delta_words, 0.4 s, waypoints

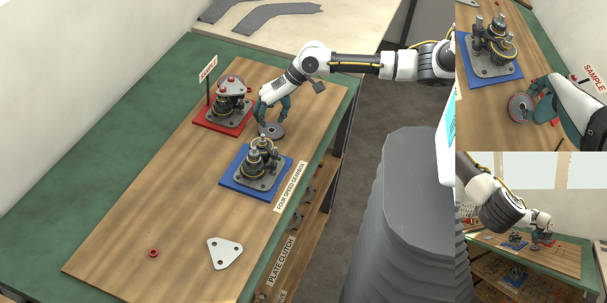R 132 1008 1147, -2 100 0, -97 -2 -24, 34, tips 15 22 124, 24 72 126, 6 72 126, -10 40 66, -21 39 60. Camera 1074, 0 70 71, 100 -1 0

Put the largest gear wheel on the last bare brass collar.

R right 2 down 5 away 6 tipaway 0 close 1t500500500i500501500m500501500r500500500l500500500
